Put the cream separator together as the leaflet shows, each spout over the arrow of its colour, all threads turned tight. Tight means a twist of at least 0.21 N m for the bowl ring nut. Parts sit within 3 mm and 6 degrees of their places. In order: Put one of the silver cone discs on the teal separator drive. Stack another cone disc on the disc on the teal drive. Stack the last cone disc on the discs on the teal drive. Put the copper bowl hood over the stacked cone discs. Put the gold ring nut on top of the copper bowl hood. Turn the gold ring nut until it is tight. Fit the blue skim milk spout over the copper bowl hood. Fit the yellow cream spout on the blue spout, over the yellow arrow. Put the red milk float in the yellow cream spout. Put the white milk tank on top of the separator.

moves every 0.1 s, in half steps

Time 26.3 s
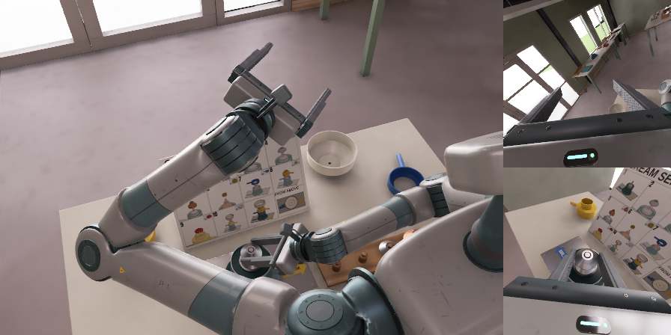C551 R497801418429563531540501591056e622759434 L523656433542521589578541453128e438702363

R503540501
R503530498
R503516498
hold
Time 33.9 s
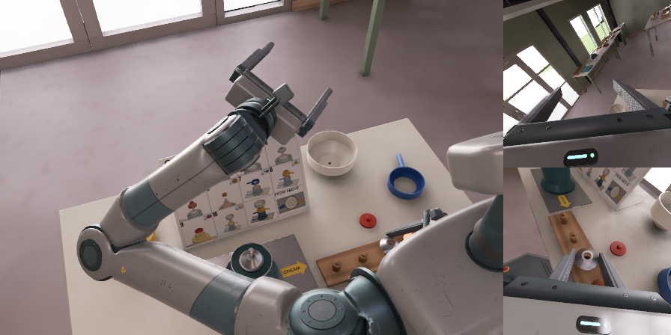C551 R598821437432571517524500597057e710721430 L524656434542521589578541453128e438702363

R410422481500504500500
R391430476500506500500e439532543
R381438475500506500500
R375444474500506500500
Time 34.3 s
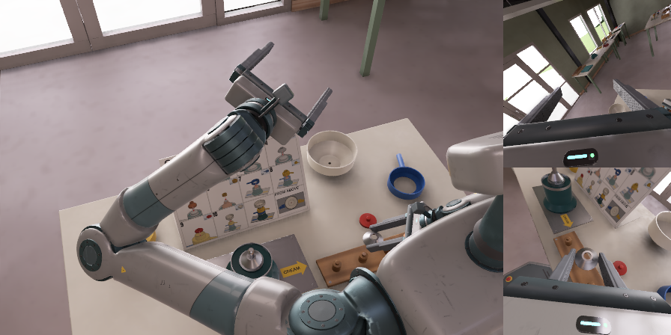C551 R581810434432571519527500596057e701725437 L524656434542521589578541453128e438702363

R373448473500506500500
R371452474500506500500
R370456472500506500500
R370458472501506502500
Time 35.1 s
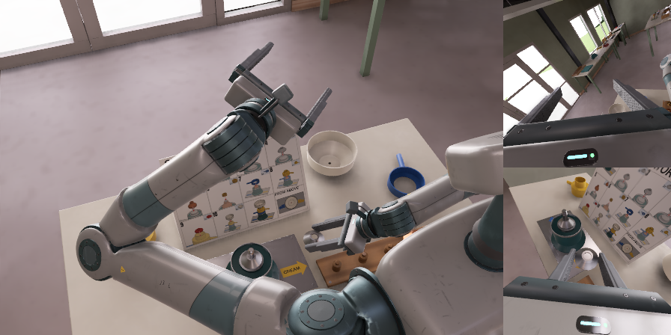C551 R537796426434571524534501594057e657743448 L524656433542521589578541453128e438702363

R367472472500506500500
R365476473498506501500
R367480472498506501500
R371488474501506502500
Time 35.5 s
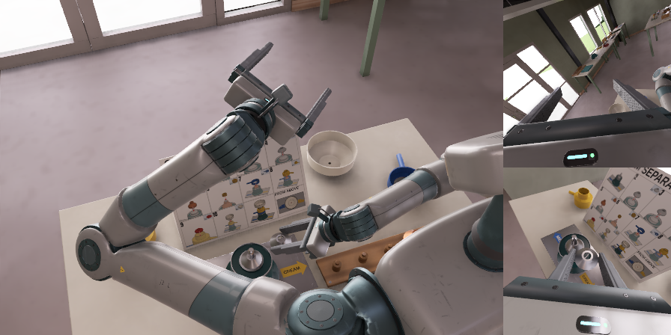C551 R514792422434571526537501593057e632748447 L523656433542521589578541454128e438702363

R389502477501506502500
R413514482
R449524488e454518474
R477526493
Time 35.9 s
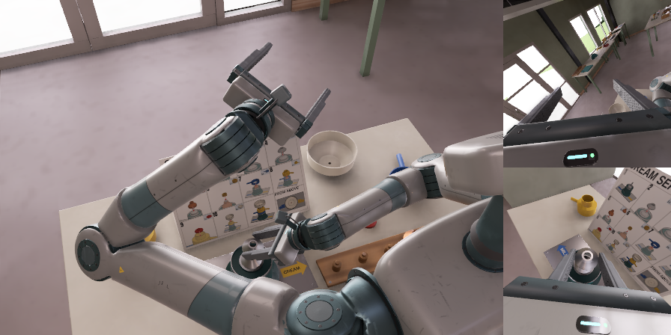C551 R498794418435571528540501592057e615750442 L523656433542521589578541454128e438702363

R496520498
hold
R504502500500500500500
hold
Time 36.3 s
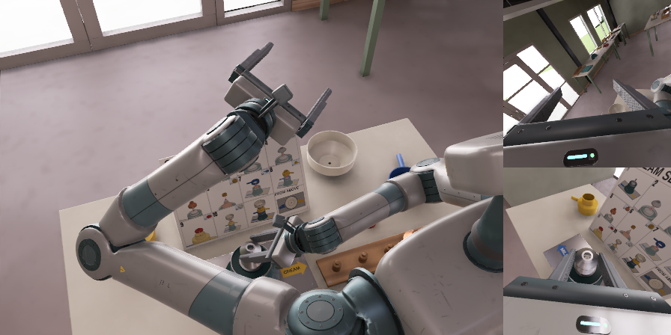C551 R497797418435570527540501592057e615752441 L524656433542521588578541453128e438702363

R502498499
hold
hold
hold
R505498501
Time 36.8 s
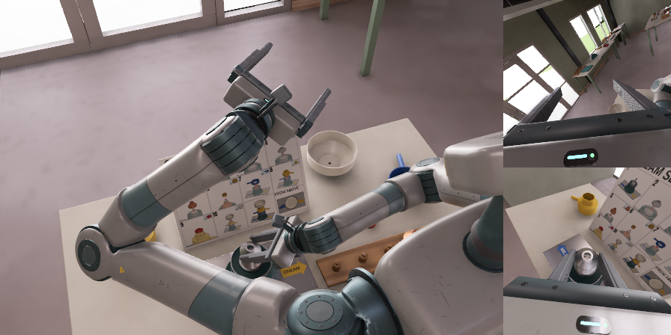C551 R497797418435571528540501592057e615752441 L523656433542521589578541453128e438702363

hold
hold
hold
hold
R503500498501500502500
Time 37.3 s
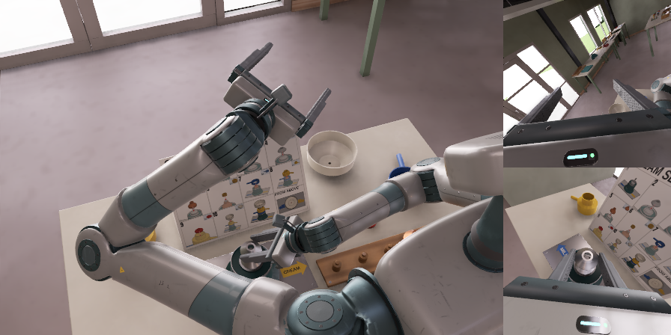C551 R497797418435571528540501592057e615752441 L523656433542521589578541453128e438702363

R503504498
R503512498
R502522499501500502500
R502534499
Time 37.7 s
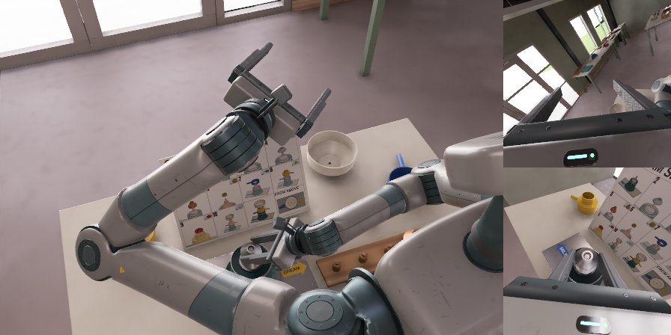C551 R497799418434570528540501592057e616753440 L523656433542521589578541453128e438702363

R502542499
R503540498
R503530498
R504516500
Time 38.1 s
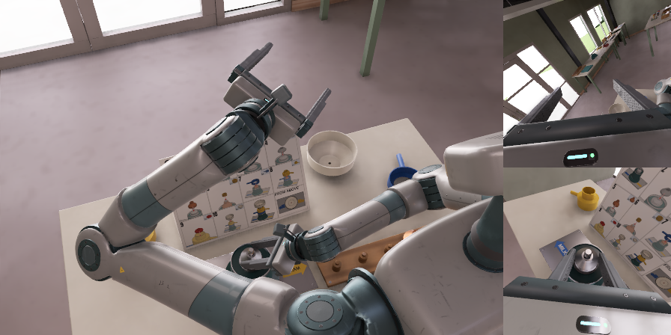C551 R497806418434570528540501592057e617755438 L523656433542521589578541453128e438702363

hold
hold
hold
R502498499500500500511
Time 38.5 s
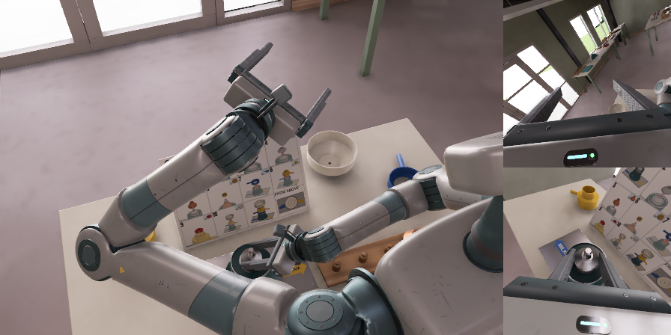C551 R497806418434570528540501592058e617755438 L523656433542521589578541453128e438702363

hold
R502498499
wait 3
R503470498
R504444500500502500500
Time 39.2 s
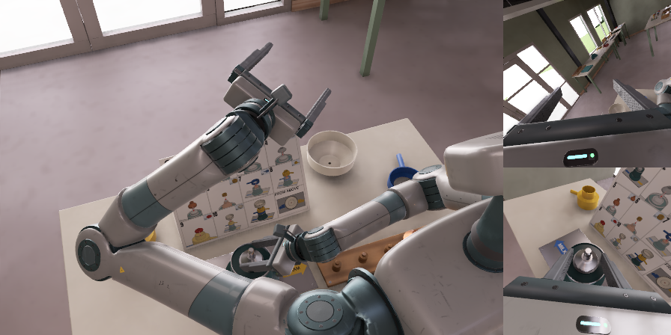C551 R497806418434570528540501592068e617755438 L523656433542521589578541453128e438702363

R515426502501506502500
R535428507501512502500
R571444514501520502500
R603460521501526502500
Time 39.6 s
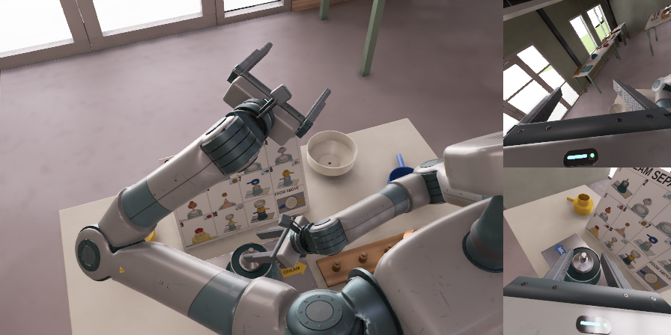C551 R502794419435569532545501589068e619753441 L523656433542520588578541453128e438702363

R629482526503532501500e589524489
R639494527504532502484
R642506528504534502500
R640510529504534502500
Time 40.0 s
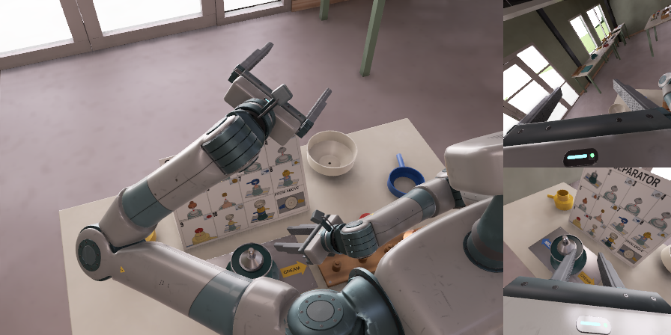C551 R524792424441568544560501580052e635756439 L524656433542521588578541453128e438702363

R639516527503534501500
R639518527503534501500
R641520526503534501500
R641522526504534502500
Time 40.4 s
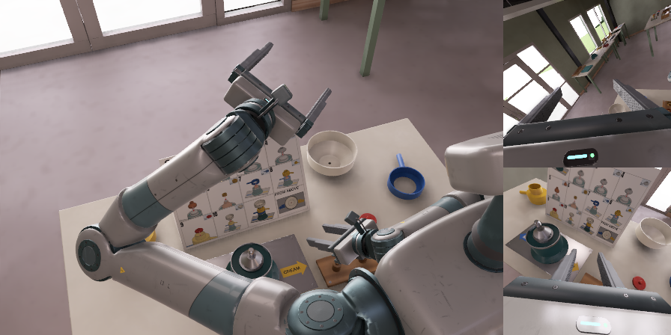C551 R547795429450567555575500567052e653759434 L523656433542521588578541453128e438702363

R641524526504534502500
R640524524504534502500
R640526524503534501500
R640526524503534501500
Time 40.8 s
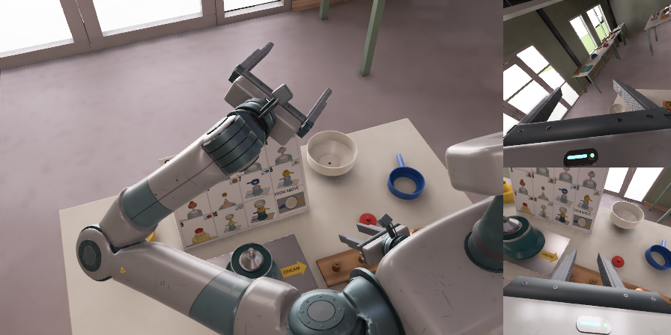C551 R570800434461566565586501551052e672757428 L524656433542521588578541453128e438702363

R638528525503532501500
R640528524503532501500
R639530522504534500500
R639530522504534500500e580462474
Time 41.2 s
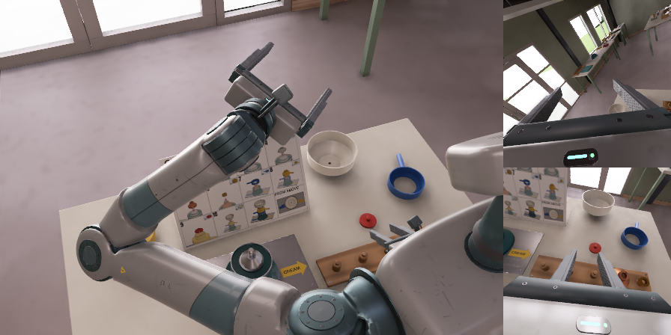C551 R594805438474565572594501534052e689752422 L524656433542521588578541453128e438702363

R634530523504532500500e571458479
R629528521503530501500
R610524516502526499500
R584516513502520499500
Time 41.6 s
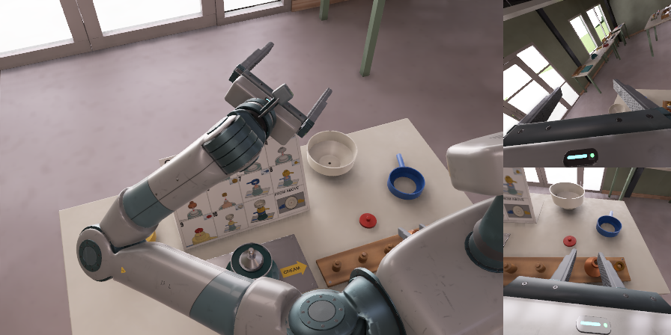C551 R615810442487563576599501517052e701745419 L524656433542521588578541453128e438702363

R550510505502514499500
hold
hold
hold
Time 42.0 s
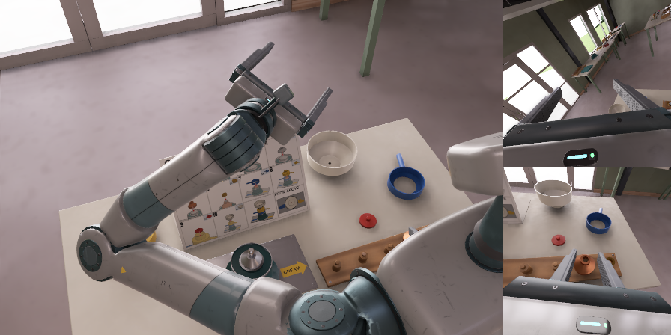C551 R621811443491563577599500511052e703744417 L524656433542521588578541453128e438702363

hold
hold
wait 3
R498500497
hold
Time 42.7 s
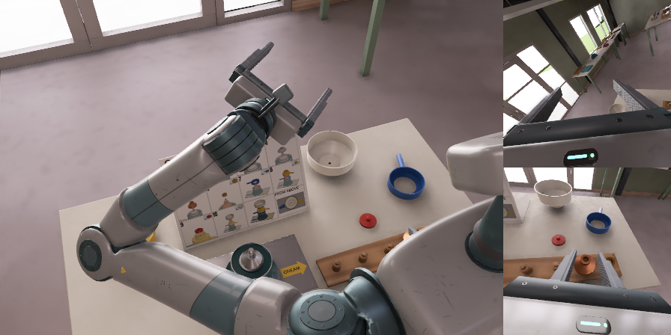C551 R621811443492563577599500511052e703744417 L524656433542521588578541453128e438702363

hold
R501498497
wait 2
R499510510
R498522520
